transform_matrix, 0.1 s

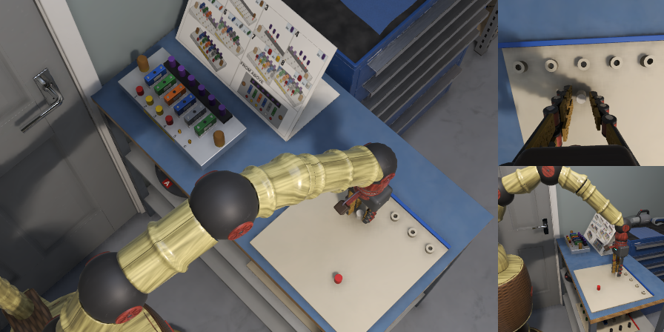R 709 -65 39, 0 0 -100, 10 -100 0, 30. Camera 185 -400 1658, 22 33 -92, 80 -60 -3
matrix: 0.995 0.097 0.002 0.709 0.097 -0.995 0.000 -0.065 0.002 0.000 -1.000 0.039; gripper: 0.030

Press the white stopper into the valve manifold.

matrix: 0.995 0.097 0.001 0.709 0.097 -0.995 -0.001 -0.065 0.001 0.001 -1.000 0.036
